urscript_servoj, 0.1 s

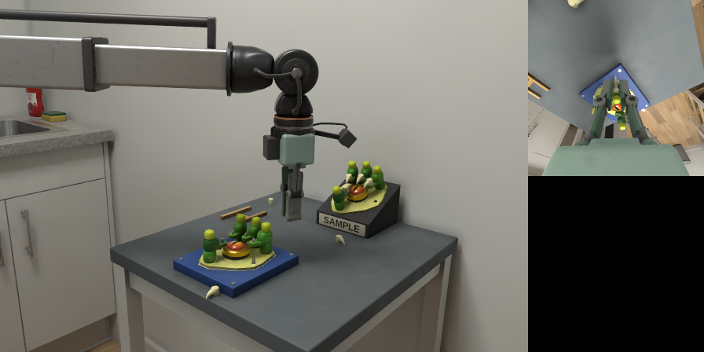R joints 48 88 181 180 0 -88 -14, 602 -608 98, 0 0 -100, -56 -83 0, 12. Torso joints 709. Base. Camera 1 -1083 366, 72 64 -27, 67 -74 1
servoj([0.8346, 1.5426, 0.181, 0.180, 0.0024, -1.5395, -0.2360])
rq_move(224)
set_torso([0.709])
set_base([0.000, 0.000, 0.0000])

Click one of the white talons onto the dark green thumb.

servoj([0.8553, 1.5626, 0.147, 0.145, 0.0033, -1.5604, -0.5620])
rq_move(254)
